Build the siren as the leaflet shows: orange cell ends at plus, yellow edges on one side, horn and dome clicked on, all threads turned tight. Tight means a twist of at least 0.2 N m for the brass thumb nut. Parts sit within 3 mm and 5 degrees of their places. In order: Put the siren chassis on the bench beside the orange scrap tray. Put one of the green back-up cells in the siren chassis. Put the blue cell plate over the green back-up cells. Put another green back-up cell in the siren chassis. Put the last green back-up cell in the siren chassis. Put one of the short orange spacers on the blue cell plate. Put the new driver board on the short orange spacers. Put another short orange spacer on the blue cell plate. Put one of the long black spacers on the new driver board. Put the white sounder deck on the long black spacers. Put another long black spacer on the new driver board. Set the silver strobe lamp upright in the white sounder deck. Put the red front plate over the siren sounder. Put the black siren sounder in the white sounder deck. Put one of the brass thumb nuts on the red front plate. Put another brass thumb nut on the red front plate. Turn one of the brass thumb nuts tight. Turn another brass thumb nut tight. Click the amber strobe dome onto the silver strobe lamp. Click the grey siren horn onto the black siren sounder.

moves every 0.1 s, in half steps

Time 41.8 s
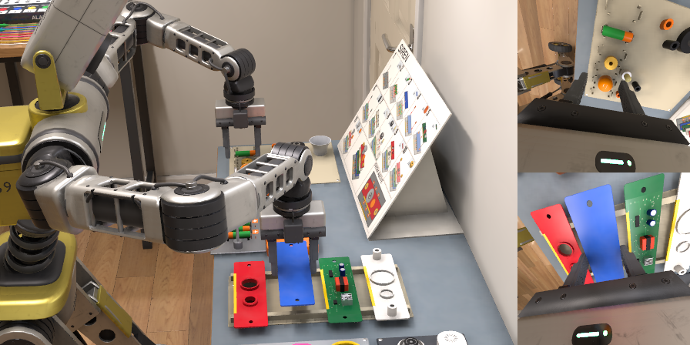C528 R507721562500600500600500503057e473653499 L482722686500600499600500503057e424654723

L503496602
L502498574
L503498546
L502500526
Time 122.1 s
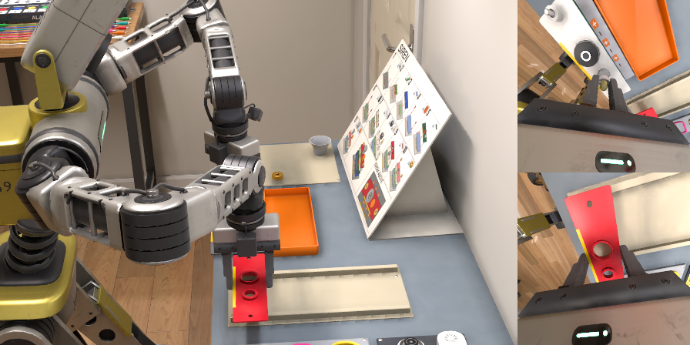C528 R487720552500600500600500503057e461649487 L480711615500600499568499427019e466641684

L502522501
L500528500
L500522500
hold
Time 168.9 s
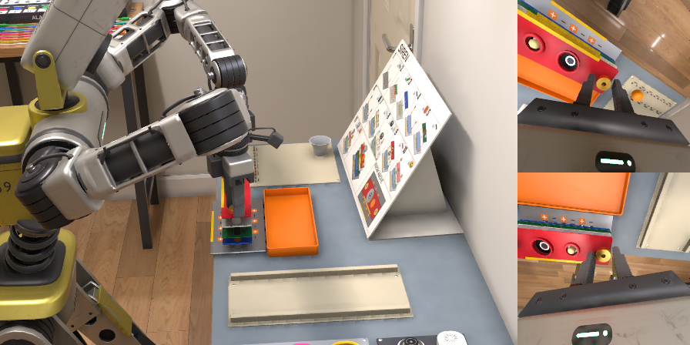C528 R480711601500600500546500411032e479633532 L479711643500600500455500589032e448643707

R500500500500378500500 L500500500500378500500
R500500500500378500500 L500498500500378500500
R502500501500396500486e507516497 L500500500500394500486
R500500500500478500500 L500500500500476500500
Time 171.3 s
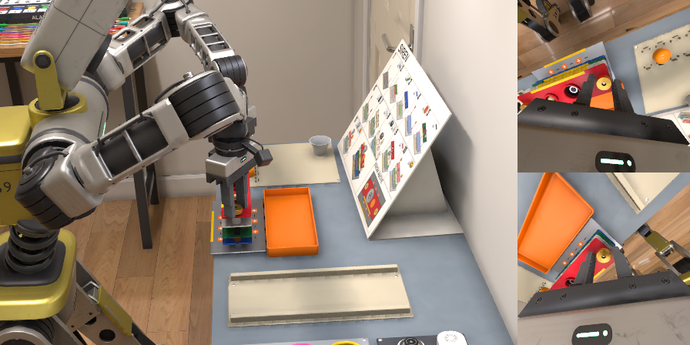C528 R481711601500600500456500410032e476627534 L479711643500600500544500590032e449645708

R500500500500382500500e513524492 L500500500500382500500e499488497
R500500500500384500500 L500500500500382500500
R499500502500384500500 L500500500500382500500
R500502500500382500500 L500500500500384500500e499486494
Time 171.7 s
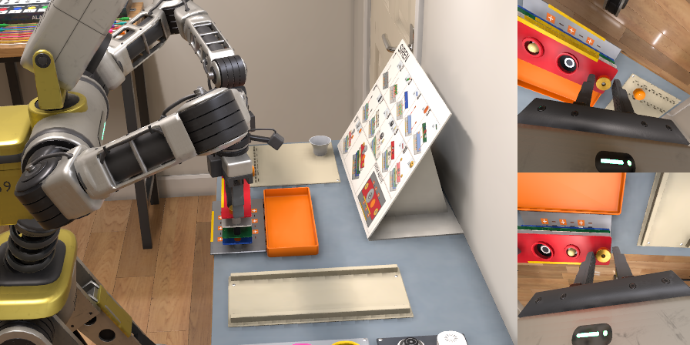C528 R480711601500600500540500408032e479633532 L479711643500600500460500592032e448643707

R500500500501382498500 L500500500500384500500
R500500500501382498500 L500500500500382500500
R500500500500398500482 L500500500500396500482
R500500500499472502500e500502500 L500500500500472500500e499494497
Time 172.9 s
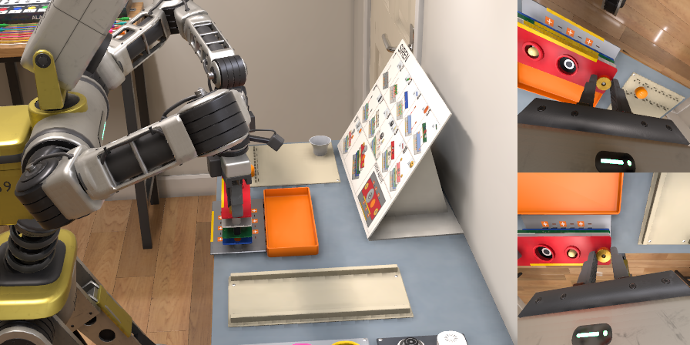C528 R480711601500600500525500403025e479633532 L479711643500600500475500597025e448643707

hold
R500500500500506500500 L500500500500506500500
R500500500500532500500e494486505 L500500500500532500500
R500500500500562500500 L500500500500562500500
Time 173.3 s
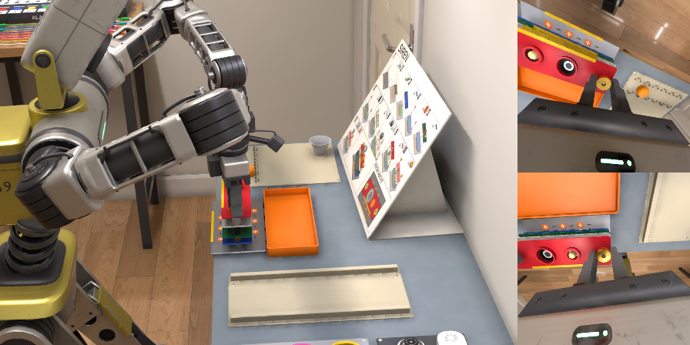C528 R480711601500600500516500401025e479632533 L479711643500600500485500599025e448643707

R500500500500578500500 L500500500500578500500
R500500500500576500500 L500500500500576500500
R500500500500550500500 L500500500500548500500
L500500500500520500500
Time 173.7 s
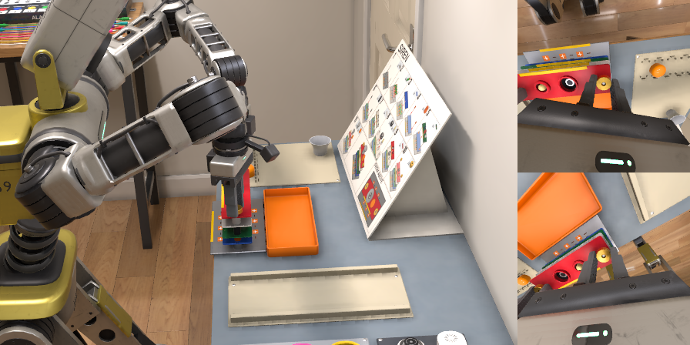C528 R480711601500600500468500405025e477628534 L479711643500600500532500595025e449645708

hold
hold
R501500498500548500500
R501500498500594500500
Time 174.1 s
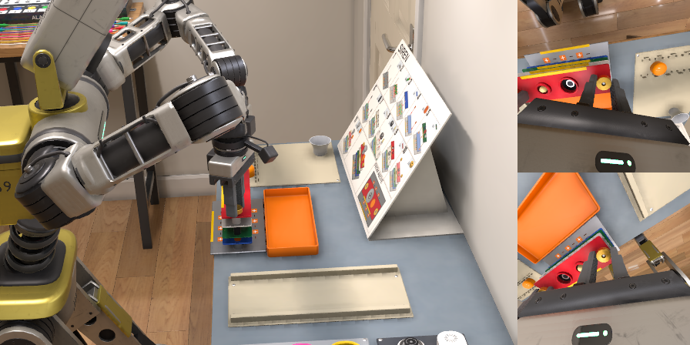C528 R480711601500600500456500410025e476627535 L479711643500600500534500594025e449645708

R500500500500614500500e479466517
R500500500500610500500
R500500500500572500500
R500500500500528500500
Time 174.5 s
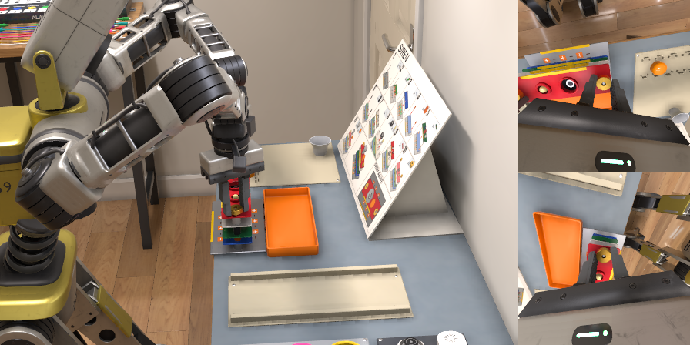C528 R480711601500600500408500460025e473621538 L479711643500600500534500594025e449646708

hold
hold
R500500500500510500500 L500500500500534500500e501496498
R500500500500518500500 L500500500500560500500
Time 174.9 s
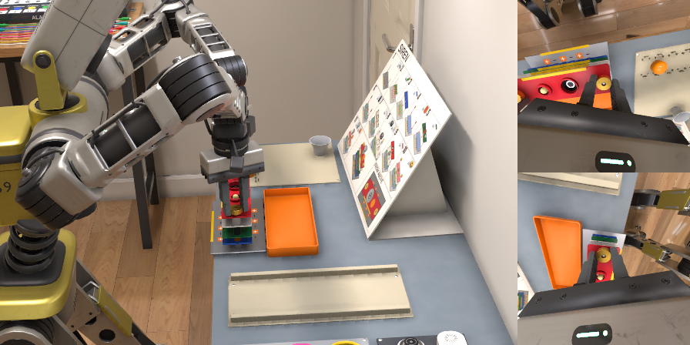C528 R480711601500600500407500464025e473621538 L479711643500600500542500591026e449645708

R500500500500516500500 L500500500500548500500
hold
hold
hold
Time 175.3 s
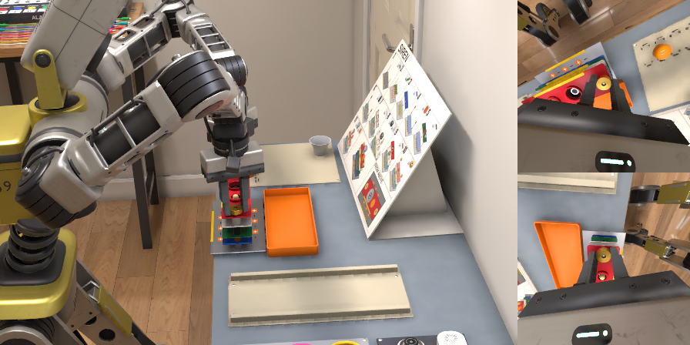C528 R480711601500600500405500469025e472620539 L479711643500600500559500580025e449646708

R500500500500502500510 L500500500500502500510
R500500500500502500509 L500500500500502500509
hold
hold
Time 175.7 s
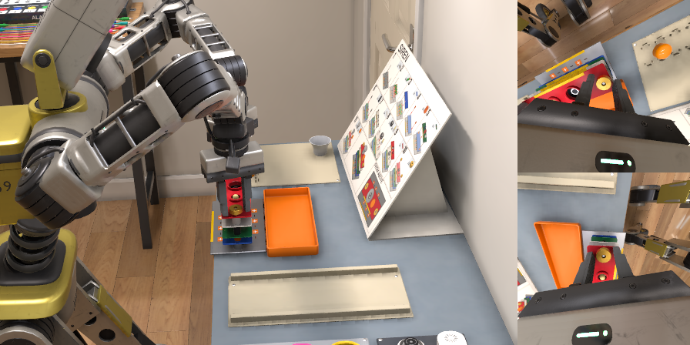C528 R480711601500600500405500470034e472620539 L479711643500600500560500580034e449646708

hold
hold
R500488500 L500486500
R500468500 L500462500
R496458473 L503460524500516500500
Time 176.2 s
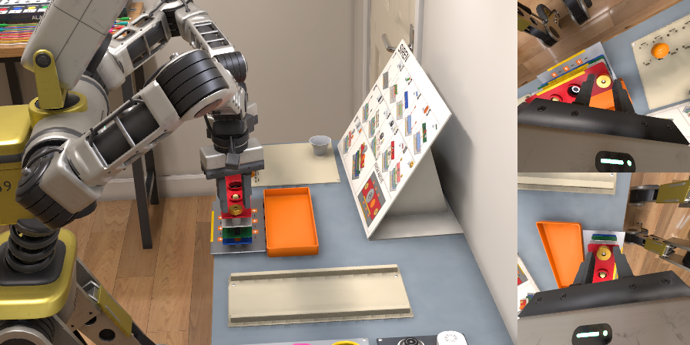C528 R481708601500600500405500470034e471619538 L479708643500600500560500580034e448644708

R491462428 L508482563500546500500
R487470394 L512516593500566500500
R485476383 L512548600500570500500
R485478383 L511562594500566500509e442540538
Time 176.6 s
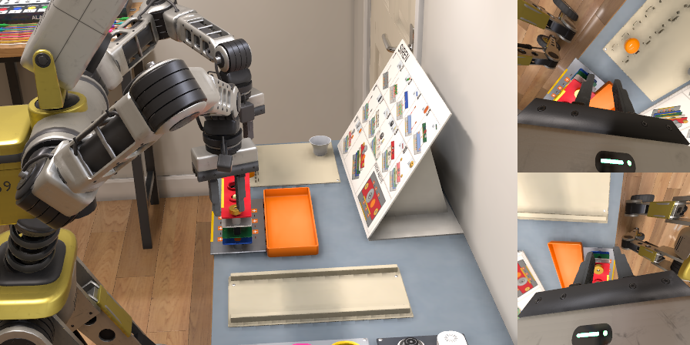C528 R478701582501600501405501470034e464616517 L482710660500600500587500550034e437651717

R486476386 L508558583500562500500e453530526
R486478403 L508544566501550498500
R489484427 L506530548501536498500
R494492455 L504518529500522500500
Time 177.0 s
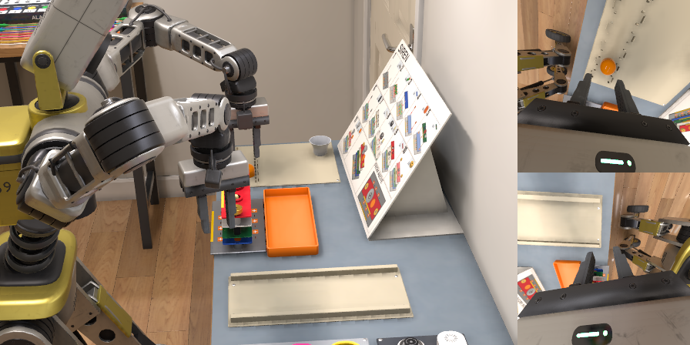C528 R475697562501600501405501470034e452621496 L483720675500600499599500515043e429656722

R496496473 L503510517500512500500
R499498484e496512488 L502506508500506500500
hold
hold
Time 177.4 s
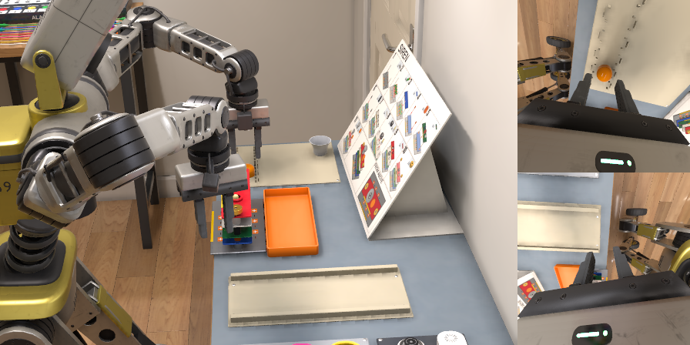C528 R474696558500600500405500470034e450623492 L484721677500600499600500509043e428657722

hold
L500508500
L502518501500502500500
L502530501
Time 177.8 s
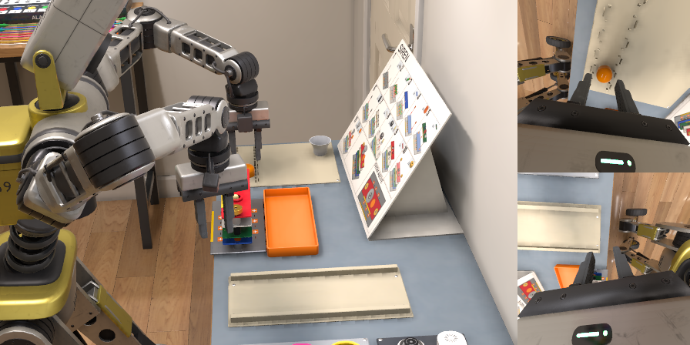C528 R474696558500600500405500470034e450623492 L484723677500600499600500509043e428657722

L500536500
L500530500
L500520500
L501510498
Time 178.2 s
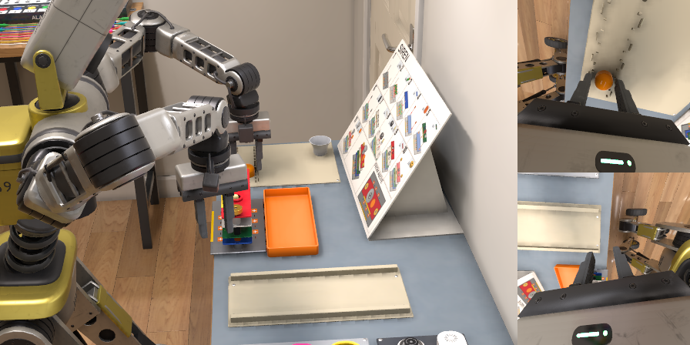C528 R474696558500600500405500470034e450623492 L484729677500600499600500508043e429659722

L501504498500500500478
L500502500
hold
hold
L500496500
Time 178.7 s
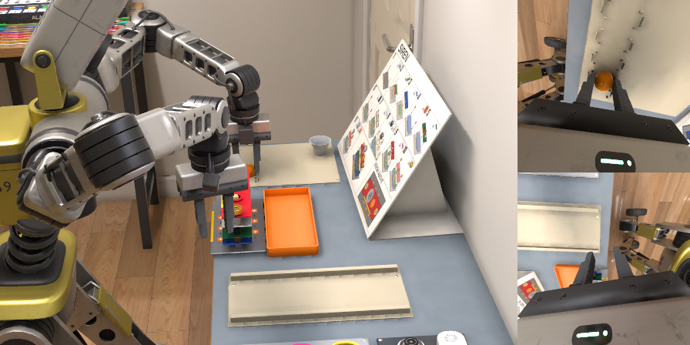C528 R474696558500600500405500470034e450623492 L484730677500600499600500508032e430659722

L500472500
L501444496500504500500
R500500500 L499428463500520500500
L498422428500536500500e539460478
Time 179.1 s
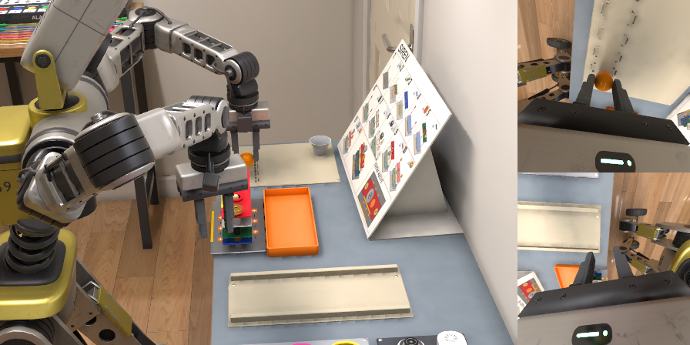C528 R474696558500600500405500470034e450623492 L484720674500600499600500502032e430657721

L496418410502546501500
L496422407500550500500
L494438399500554500500
L495454390500558500500
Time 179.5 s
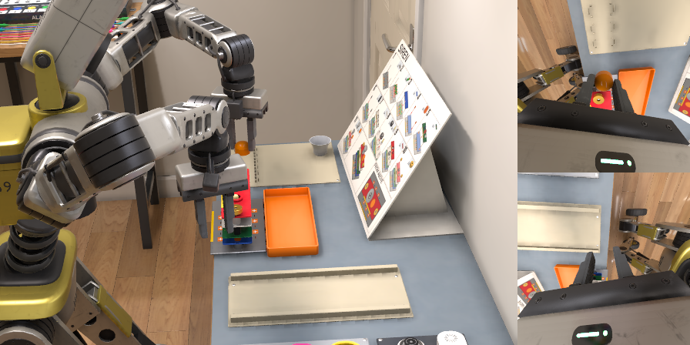C528 R474696558500600500405500470034e450623492 L483704654500600500594500467032e442647713

L495474383500562500500e575466433
L495492380497562501500e576474421
L495500383497560501500
L496500393498556499500
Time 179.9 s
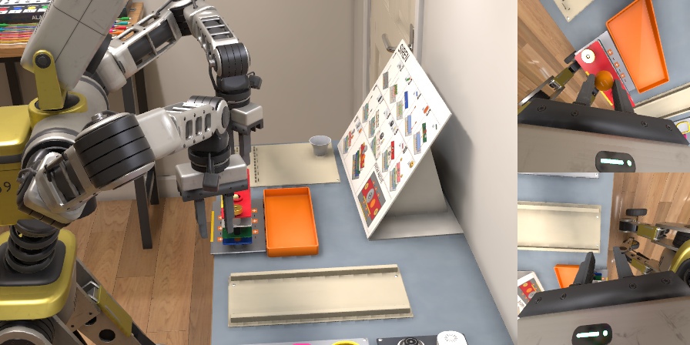C528 R474696558500600500405500470034e450623492 L481701629500600500570500428032e458642697

L496500417500544500500
L498500443500530500500
L499500466497518501500
L501502481497510501500
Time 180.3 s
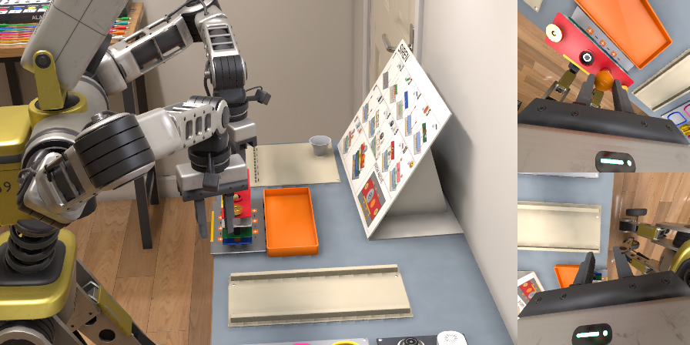C528 R474696558500600500405500470034e450623492 L481701615500600500550500413032e465641686

L500506493500504500500
L500510500
L500510500
L500506500
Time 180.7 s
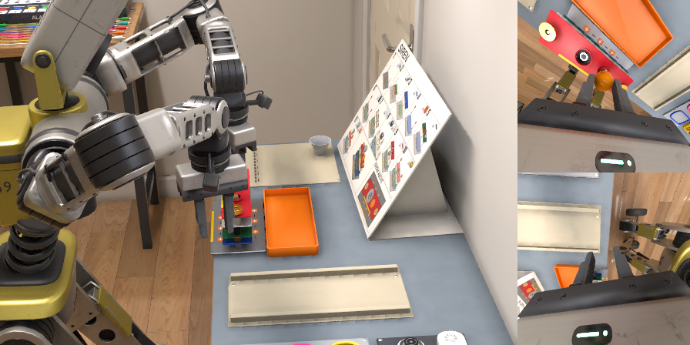C528 R474696558500600500405500470034e450623492 L481702614500600500548500412032e466642685

hold
hold
L499512502
L498522503503500499500
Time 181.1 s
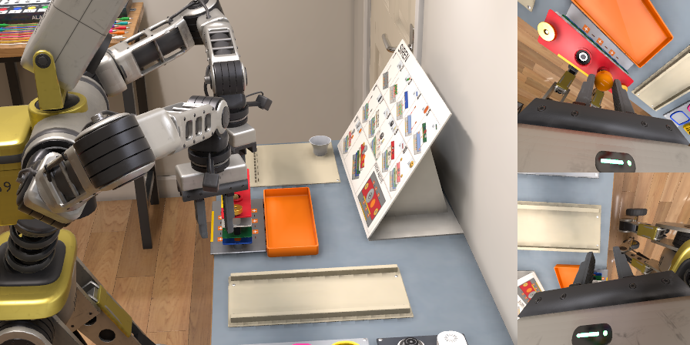C528 R474696558500600500405500470034e450623492 L480703614500600500548500412032e466643685

L498530503
L500532500e504508498
L500524500
L500510500
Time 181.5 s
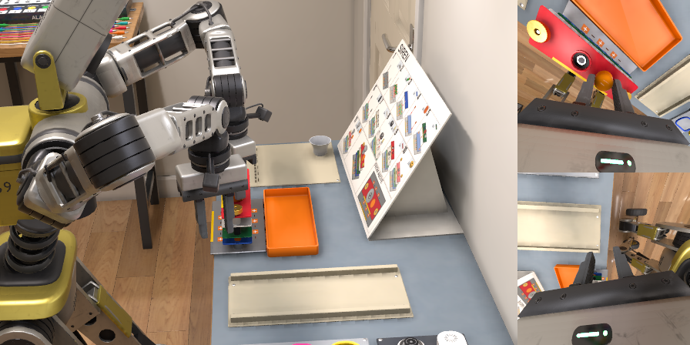C528 R474696558500600500405500470034e450623492 L480709615500600501548501412032e467645684

hold
hold
L499512502
L499522502
L499526502
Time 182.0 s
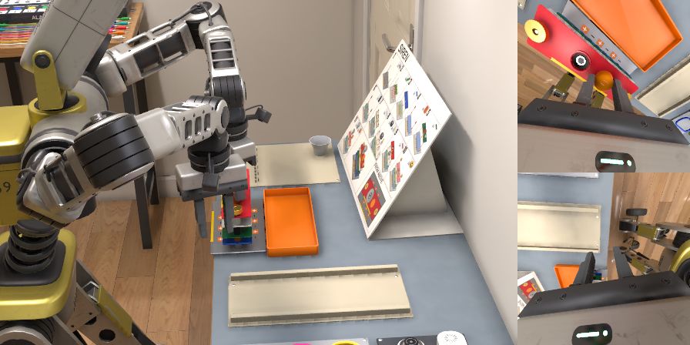C528 R474696558500600500405500470034e450623492 L480710615501600501548500412032e467645684

L499530502
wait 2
L499526502
hold
L499524502
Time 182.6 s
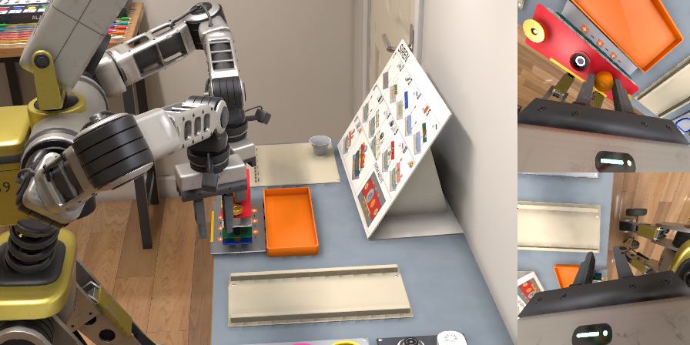C528 R474696558500600500405500470034e450623492 L480710615501600501548500412032e467645684

L499516502
L499508502
L499502502
L499498502
hold
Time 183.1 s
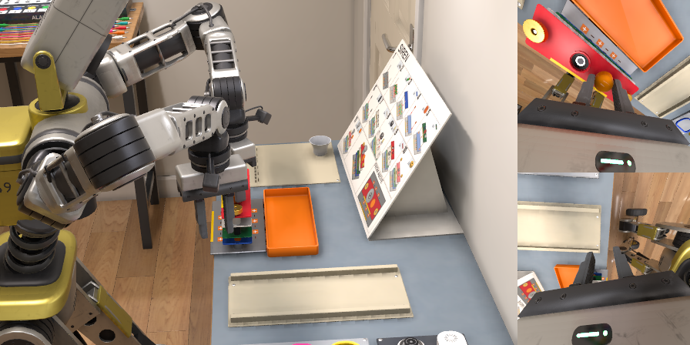C528 R474696558500600500405500470034e450623492 L480710615501600501548500412032e467645684

hold
hold
L499498502500500500511
hold
hold
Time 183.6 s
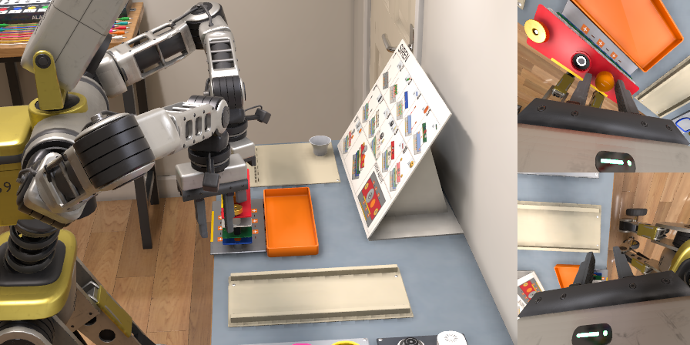C528 R474696558500600500405500470034e450623492 L480710615501600501548500412043e467645685

hold
L501482498
L500450500
L513444523
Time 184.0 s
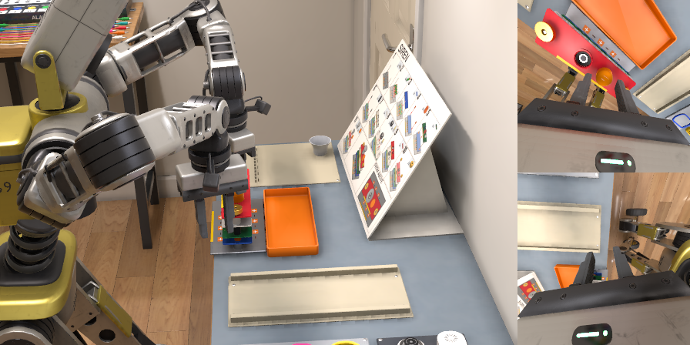C528 R474696558500600500405500470034e450623492 L480703615501600501548500412043e466643685

L536466568500498500500
L554496602499496502500e458510568
L557516612499496502500
L558526607500496500519
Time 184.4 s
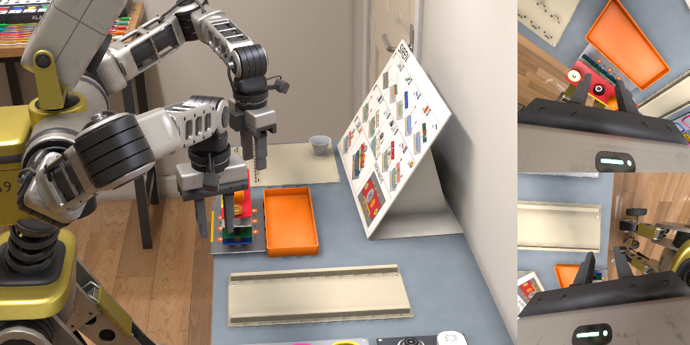C528 R474696558500600500405500470034e450623492 L491703636500600500550500414046e458645698

L558534607503496499500
L558532610502496501500
L558528610500496500500
L556526609
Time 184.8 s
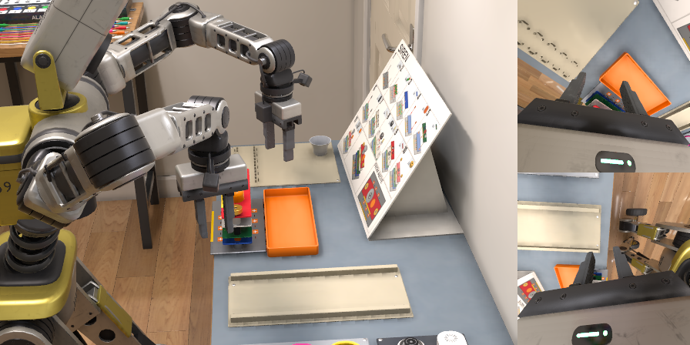C528 R474696558500600500405500470034e450623492 L504709659500600500553500415062e452651707

L558526607501496498500
L558524607e492510509
L558524607500496500500
L557522604500496500500
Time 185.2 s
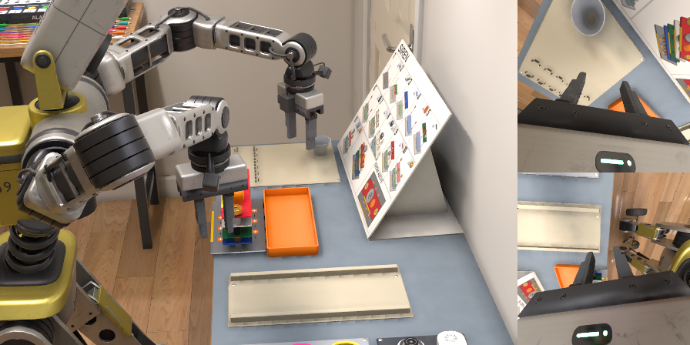C528 R474696558500600500405500470034e450623492 L517715682499600499555500417062e450655709

L555524600501496498500
L546520585
L535514563501498498500
L525508539
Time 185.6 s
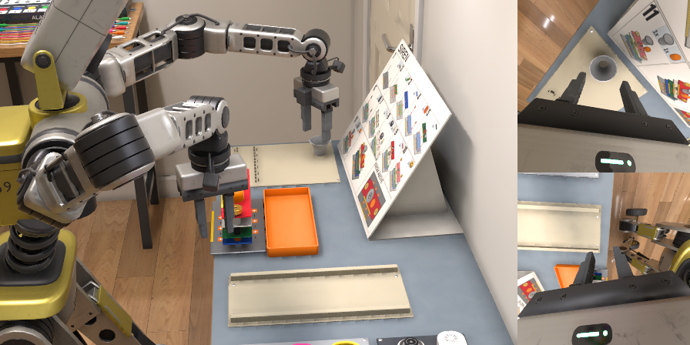C528 R474696558500600500405500470034e450623492 L525719698500600500557500418062e454658706

L515504520
L508502510
hold
hold
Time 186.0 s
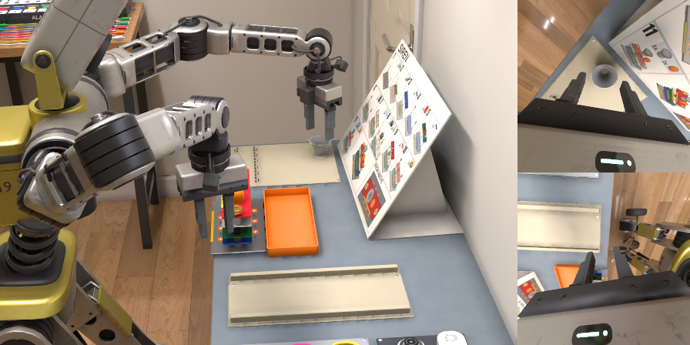C528 R474696558500600500405500470034e450623492 L527719700500600500557500418062e455659705

hold
hold
L501508498
L501516498
L501526498
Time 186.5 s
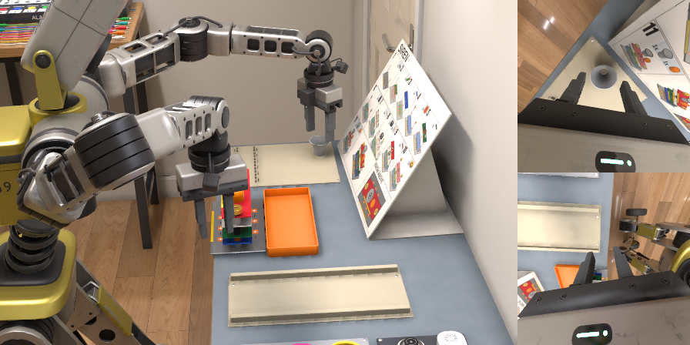C528 R474696558500600500405500470034e450623492 L527721700500600500557500418062e455660705

L500528500
L500524500
L500516500
hold
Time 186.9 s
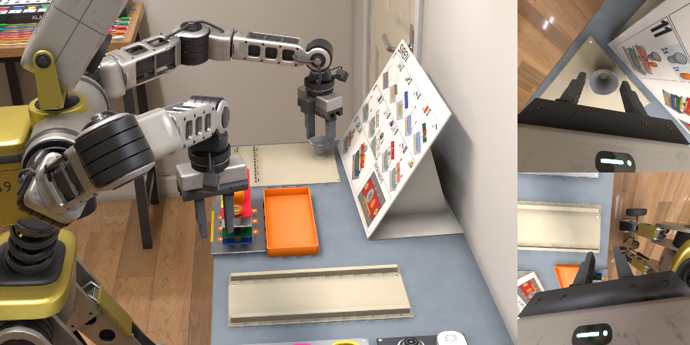C528 R474696558500600500405500470034e450623492 L527725700500600500557500418062e456662705

L500504500500498500477
L500502500
hold
hold
